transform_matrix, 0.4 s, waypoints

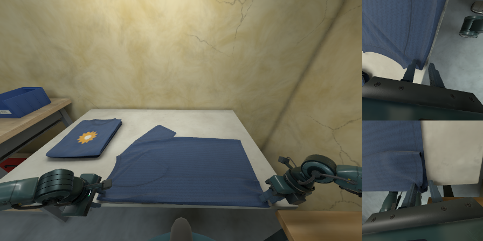R 324 -325 827, 3 25 -97, 1 -97 -25, 31. L 326 308 825, 26 1 -96, -96 0 -26, 32. Base. Head 0 34. Camera 118 0 1325, 82 0 -57, 0 -100 0
right matrix: 0.999 0.012 0.031 0.324 0.004 -0.967 0.254 -0.325 0.033 -0.253 -0.967 0.827; gripper: 0.031
left matrix: 0.003 -0.965 0.263 0.326 -1.000 -0.001 0.007 0.308 -0.006 -0.263 -0.965 0.825; gripper: 0.032
base: 0.000 0.000 0.000
head: 0.001 0.601

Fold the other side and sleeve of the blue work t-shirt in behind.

right matrix: 0.999 0.012 0.031 0.324 0.004 -0.969 0.245 -0.331 0.033 -0.245 -0.969 0.834; gripper: 0.036
left matrix: 0.003 -0.968 0.251 0.323 -1.000 -0.001 0.007 0.307 -0.006 -0.251 -0.968 0.832; gripper: 0.036
